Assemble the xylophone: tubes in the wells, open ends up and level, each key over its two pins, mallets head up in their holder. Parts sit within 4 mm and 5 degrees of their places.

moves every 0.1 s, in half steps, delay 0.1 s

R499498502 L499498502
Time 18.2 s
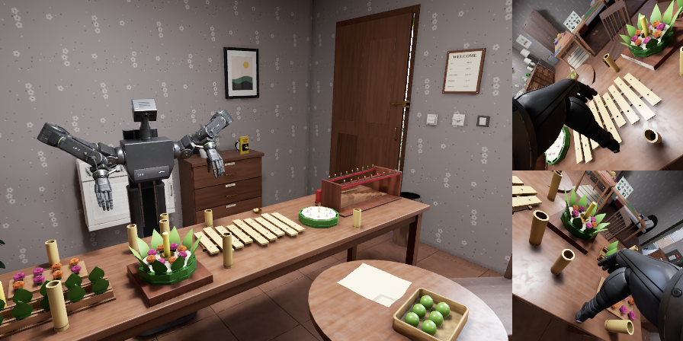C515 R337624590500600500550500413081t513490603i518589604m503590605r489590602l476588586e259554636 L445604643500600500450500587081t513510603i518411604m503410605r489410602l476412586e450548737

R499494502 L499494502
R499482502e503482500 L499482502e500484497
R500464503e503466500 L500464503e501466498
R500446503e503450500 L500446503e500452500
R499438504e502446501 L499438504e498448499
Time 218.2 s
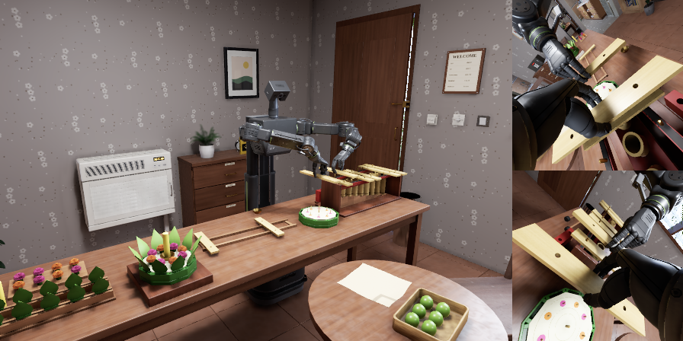C515 R586619684500600500584500554035t513515604i520563606m505563605r491534548l482534543e493560681 L616618703499600500584501555035t513484604i520437605m505437605r491465547l482465543e644572785

B500567499
B499565499
B500561499
B500557499
B500553499
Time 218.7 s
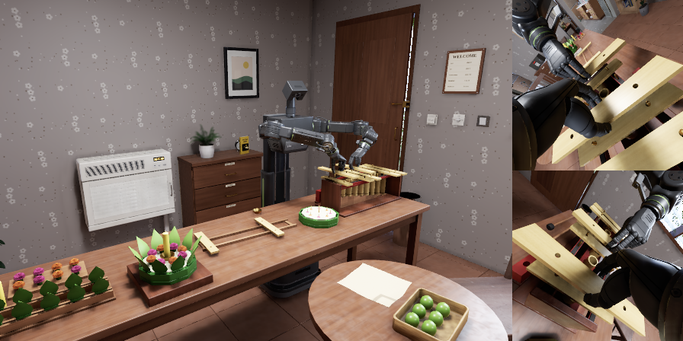C515 R614619703499600500584501554035t513515604i520563606m505563605r491534548l482534543e522560701 L645618722499600500584501554035t513484604i520437605m505437605r491465547l482465543e673572804

B500549499
B500543499
B500538500
B500532500
B500525500
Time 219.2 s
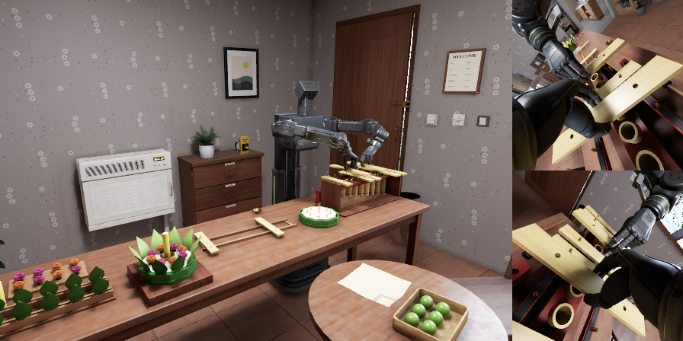C515 R634619715499600500585501553035t513515604i520563606m505563605r491534548l482534543e543560714 L665618735499600500584501554035t513484604i520437605m505437605r491465547l482465543e694572817

R496498499 B500518500
B500512500
B500506499
hold
hold
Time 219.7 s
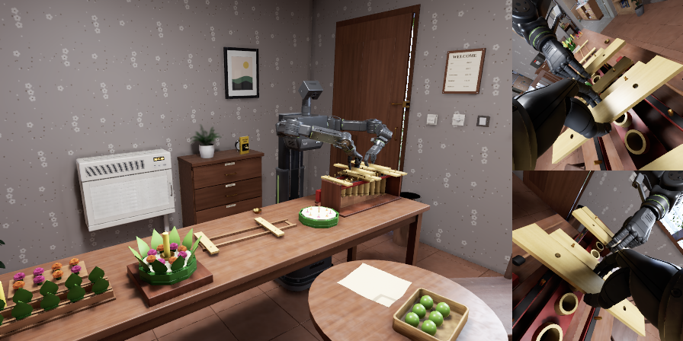C515 R640619719499600500585500553035t513515604i520563606m505563605r491534548l482534543e550560719 L670618738499600500584501554035t513484604i520437605m505437605r491465547l482465543e701572822

hold
hold
hold
L489520505500498500500
L478538507503496500500
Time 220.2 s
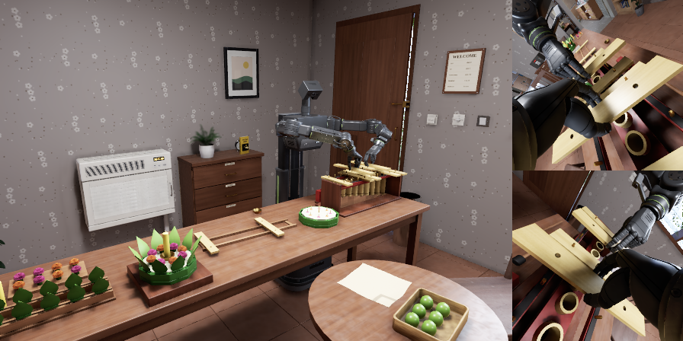C515 R640619719500600500585500553035t513515604i520563606m505563605r491534548l482534543e550560719 L670618738499600500584501554035t513484604i520437605m505437605r491465547l482465543e701572822

L478536507
hold
hold
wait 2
L499502502
L499506502499500502500
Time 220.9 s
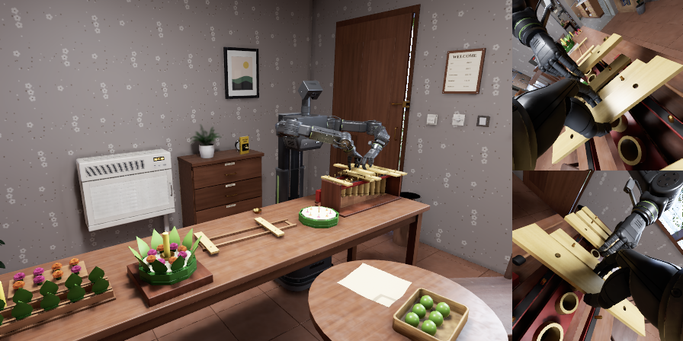C515 R639619719500600500585500553035t513515604i520563606m505563605r491534548l482534543e550560719 L667624739499600501583500556035t513484604i520437605m505437605r491465547l482465543e701574822

L499512502
L499514502
L499516502
L498516503
hold
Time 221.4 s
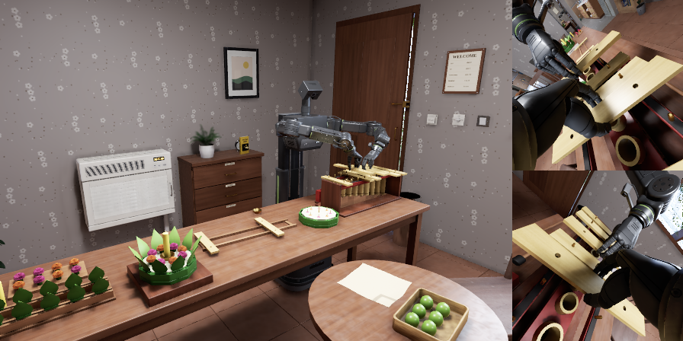C515 R639619719500600500585500553035t513515604i520563606m505563605r491534548l482534543e550560719 L668626739498600501583501556035t513484604i520437605m505437605r491465547l482465543e701576822

hold
hold
hold
L497512500
L497524500t500489498i500506499m500506499r500499500
L499522502t500496500i500502500m500502500r500499500
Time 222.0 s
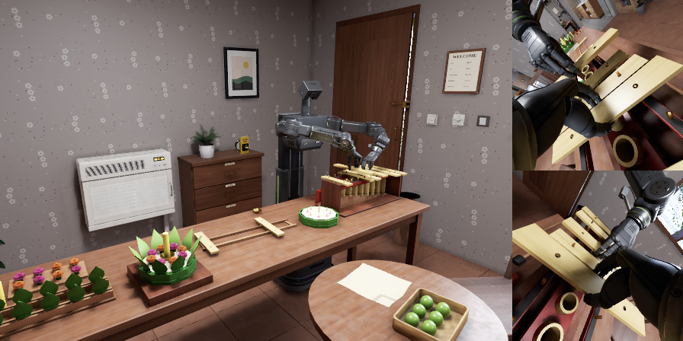C515 R639619719500600500585500553035t513515604i520563606m505563605r491534548l482534543e550560719 L667628739499600501583501556035t513484604i520437605m505437605r491465547l482465543e701577822

L499510502t500501500i500499500m500499500r500501500
Lt500501500i500498500m500498500r500501500
Lt500501500i500498500m500497500
Rt502516497i500493498m499492498r500501499l500501499 Lt500501500
L497498500
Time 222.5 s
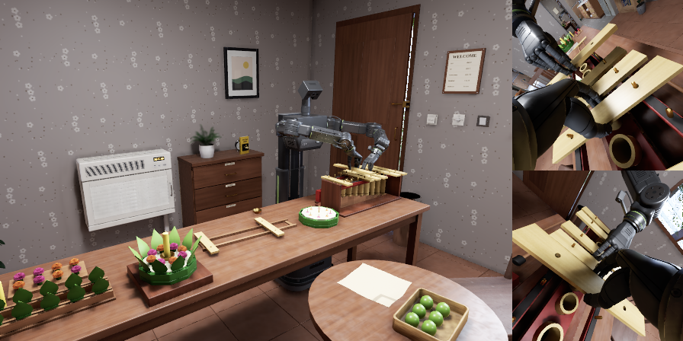C515 R639619719500600500585500553035t513515604i520563606m505563605r491534548l482534543e550560719 L667631739498600500583501556039t513487605i520435605m505436605r492465547l482465543e701578822

L499480502
R500498503 L503460502m500497501e501476496
R517498514 L528442505501492498500m500499500
R537496531 L558442512500484497500r500500501l500501501
R563496549500498500500 L589458516498476499500r500501505l501502503
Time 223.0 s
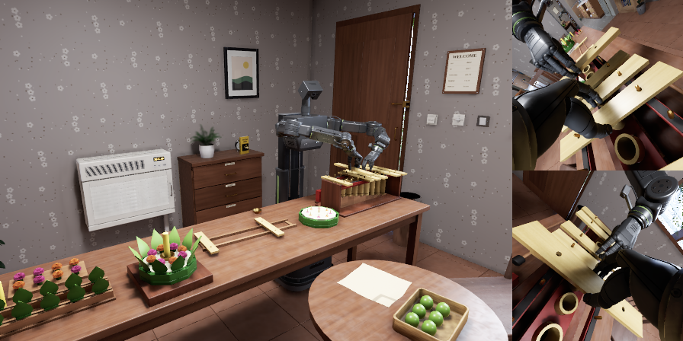C515 R640619719500600500585500553035t514515605i520563605m505563605r491535547l482535542e551560719 L669626739499600501583501556041t513487605i520434605m505433605r492465547l482465543e702575822

R582496560e582500516 L609478518498472499500l501503504
R595498567500498500500e593498524 L621494519500468500500l500501504
R596498568500498500500e599500530 L624498519501468498500
R595496570e595504535 L621498519500468497500r500500502l500500502
R594496571501498498500e598506542 L612498518500470497500
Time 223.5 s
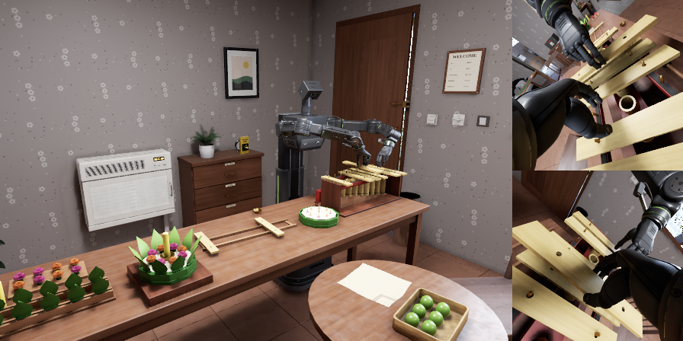C515 R658619731499600500584501554035t514515605i520563605m505563605r491535547l482535542e567559723 L692621742499600500569500573041t513487605i520434605m505434605r492466552l482467548e705573831

R592498570 L594498515500474497500l500500501
R587504564 L572498512500480497500r500500502l500500501
R559520544 L541498507500488497500
R530534524 L517498504
R505530506
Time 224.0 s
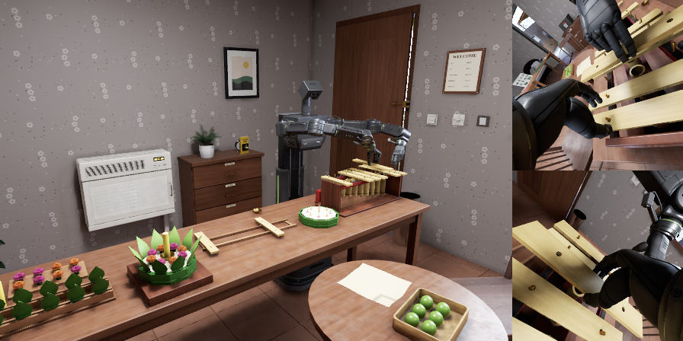C515 R676619745499600501583500555035t514515605i520563605m505563605r491535547l482535542e587562733 L711621745500600500555500583041t513487605i520434605m505434605r492466555l482467549e705573835

R497516500500498500500t500516497m500493498r500501500
L496498499500500500500
hold
hold
R496500502495500497500
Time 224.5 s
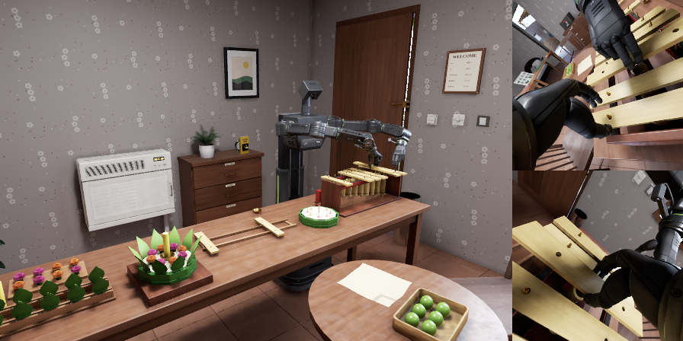C515 R679624746499600501583501556035t513515604i520563605m505563605r492536547l482535542e588565734 L713621746500600500554500584041t513487605i520434605m505434605r492466555l482467550e705573835

R493502503493498495500
R494502501493498495500
R496504502
R497506500
R497510500
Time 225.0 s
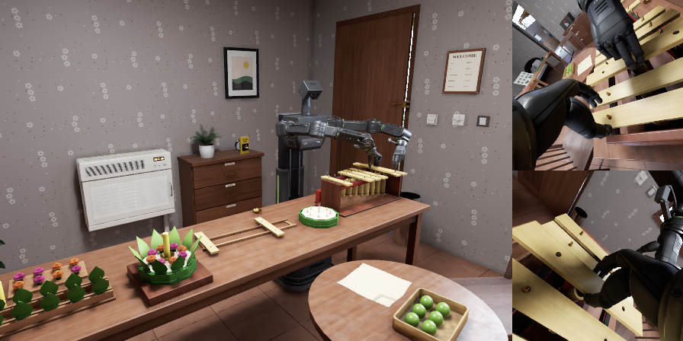C515 R679625746501600498582501557035t513515604i520563605m505563605r492536547l482535542e588564733 L713621745500600500554500584041t513487605i520434605m505434605r492466555l482467550e705573834

R497514500
R496514502
R496510502
hold
hold
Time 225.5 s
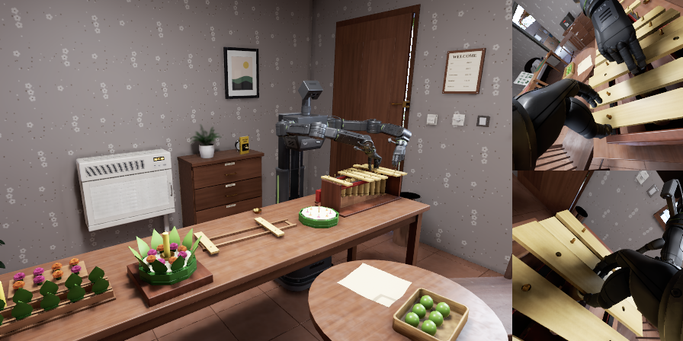C515 R679628746501600498582501557035t513515604i520563605m505563605r492536547l482535542e588566733 L713621745500600500554500584041t513487605i520434605m505434605r492466555l482467550e705573834

hold
hold
hold
R494498501
R494496501
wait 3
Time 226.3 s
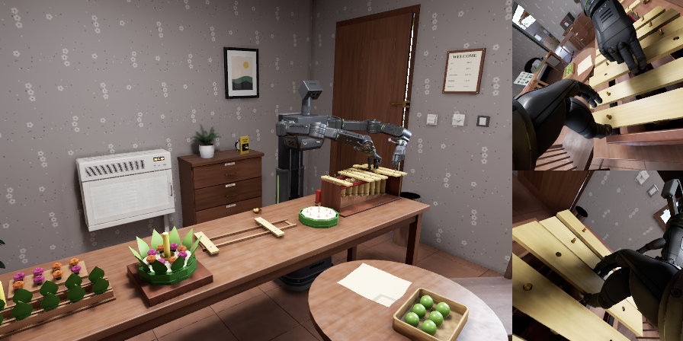C515 R678628746501600497582501557035t513515604i520563605m505563605r492536547l482535542e588566733 L713621745500600500554500584041t513487605i520434605m505434605r492466555l482467550e705573834

R497512500
R497522500t500512498i499495500m500494499e508510506
R496522502t500504500i500498500m500498500e511510505
Rt500499500i500501500m500501500e505506503
Rt500499500
Rt500499500i500502500m500503500
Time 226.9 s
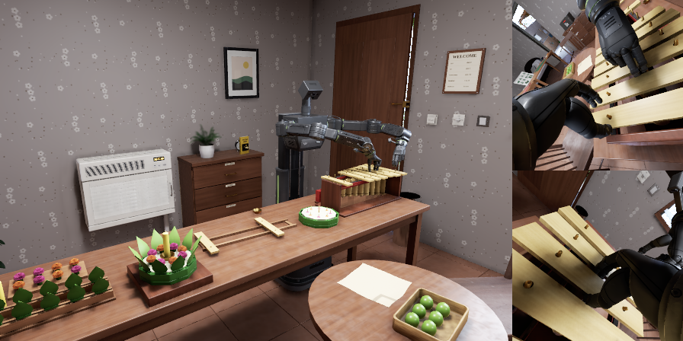C515 R678631746501600498582500557037t513513605i520563605m505563606r492536547l482535542e588567733 L713621745500600500554500584041t513487605i520434605m505434605r492466555l482467550e705573834

R497500500499500502500t500499500i500502500
R497496500m500503500 L494498498
R496478502m500503500 L476496488e498490486
R490456497m500503500 L454494475e495488479
R465442480500502500500 L427492458
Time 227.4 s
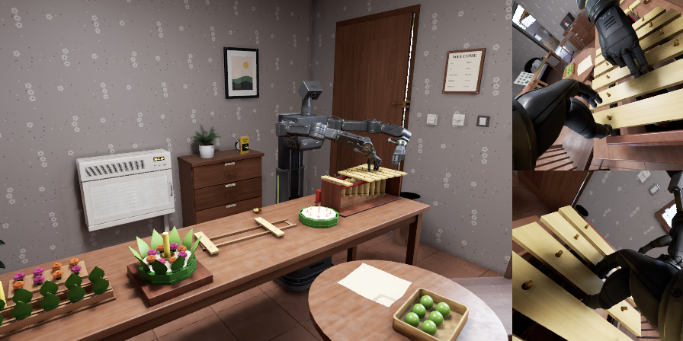C515 R678630746501600497582501557041t513512605i520566605m505565605r492536547l482535542e588567734 L712621745500600500554500584041t513487605i520434605m505434605r492466555l482467550e705573834

R433444460r500498502l500499501 L406490446
R406462443m500499500r500498505l500498504e410470454 L393488439
R391482433502504501500r500499504l501497504e403480454 L390490437
R386494429r500500503l501499505e398492457 L390490437
R384500428502504501500r500500502e396500463 L393492437
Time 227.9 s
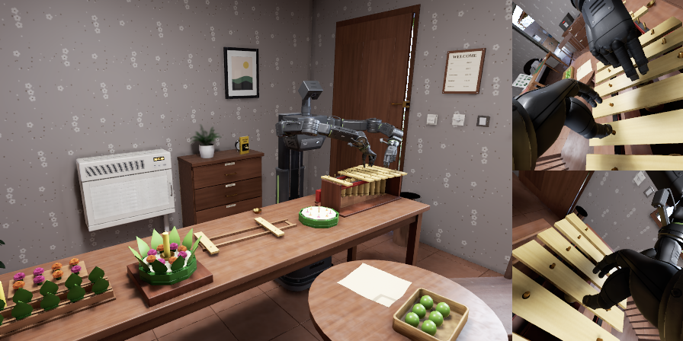C515 R665621737501600497583501555042t513512605i520566605m505566605r492534551l482533545e574559726 L693619733500600500554499584041t513487605i520434605m505434605r492466555l482467550e703570825

R384500428502504501500e391506470 L395490438
R384500428502504501500r500500502l500500502e396506478 L398490440
R384498428502504501500e398508485 L411490449
R384498428502504501500r500500502e402514490 L432492462
R384500428e406518495 L461494480
